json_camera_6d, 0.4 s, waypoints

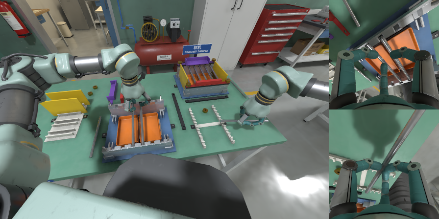R 373 61 572, 0 65 76, -2 76 -65, 6, tips 0 -15 131, 6 7 131, -6 7 130. L -132 -17 579, -2 61 80, 99 -8 8, 30, tips 0 23 133, 20 -11 133, -20 -12 132. Base. Camera 1334, 0 -66 -75
{"right": {"position": [0.373, 0.061, 0.572], "rotation": [1.000, 0.017, -0.011, -0.020, 0.759, -0.651], "gripper": 0.006, "thumb": [0.000, -0.015, 0.131], "index": [0.006, 0.007, 0.131], "middle": [-0.006, 0.007, 0.130]}, "left": {"position": [-0.132, -0.017, 0.579], "rotation": [-0.113, -0.792, 0.600, 0.993, -0.080, 0.082], "gripper": 0.030, "thumb": [0.000, 0.023, 0.133], "index": [0.020, -0.011, 0.133], "middle": [-0.020, -0.012, 0.132]}, "base": [0.000, 0.000, 0.000]}

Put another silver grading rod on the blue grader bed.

{"right": {"position": [0.233, 0.034, 0.543], "rotation": [0.898, 0.344, -0.273, -0.439, 0.699, -0.565], "gripper": 0.000, "thumb": [0.000, -0.005, 0.126], "index": [-0.002, -0.001, 0.122], "middle": [0.002, -0.002, 0.122]}, "left": {"position": [-0.175, -0.095, 0.686], "rotation": [-0.023, -0.767, 0.641, 1.000, -0.014, 0.018], "gripper": 0.030, "thumb": [0.000, 0.023, 0.133], "index": [0.020, -0.012, 0.133], "middle": [-0.019, -0.012, 0.132]}, "base": [0.000, 0.000, -0.001]}
